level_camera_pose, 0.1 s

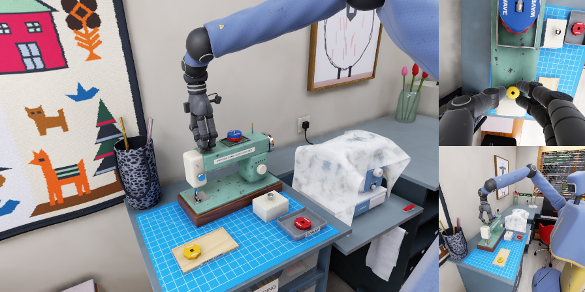R -82 357 843, 0 100 -1, 50 -1 -86, 16, tips 0 -21 176, 15 17 178, -15 18 178. Camera 1447, -3 40 92, 100 7 0
R480589461500600499550499414016t500500500i500500500m500500500

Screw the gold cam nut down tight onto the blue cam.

R480588461500600500551500414000t500511495i500492496m500491496
